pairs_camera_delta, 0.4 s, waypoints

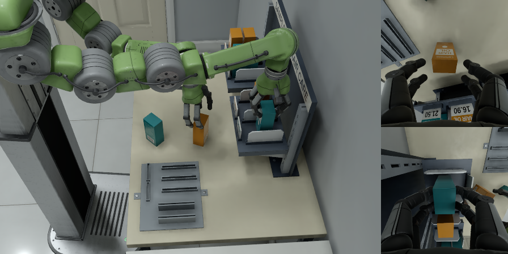R 235 -54 1209, 1 63 77, -100 5 -3, 35, tips 19 -25 146, 18 26 146, -18 25 146, -18 -25 147. L 34 -40 1350, 20 67 71, 35 -73 59, 74, tips 18 45 147, 18 -45 147, -18 -45 147, -18 45 147. Base. Camera 1158, -1 -63 -78

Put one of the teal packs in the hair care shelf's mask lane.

R: position x=+0 y=+3 z=+4 rotation rx=+0.0 ry=+0.1 rz=-0.1 grip=-14 thumb thumb_x=+0 thumb_y=+8 thumb_z=-2 index index_x=+0 index_y=-13 index_z=-3 middle middle_x=+0 middle_y=-13 middle_z=-3 ring ring_x=+0 ring_y=+13 ring_z=-3 | L: position x=+0 y=+0 z=+0 grip=+1 thumb thumb_x=+0 thumb_y=+0 thumb_z=+0 index index_x=+0 index_y=+0 index_z=+0 middle middle_x=+0 middle_y=+0 middle_z=+0 ring ring_x=+0 ring_y=+0 ring_z=+0 | base forward=+0 left=+0 turn_left=+0.0
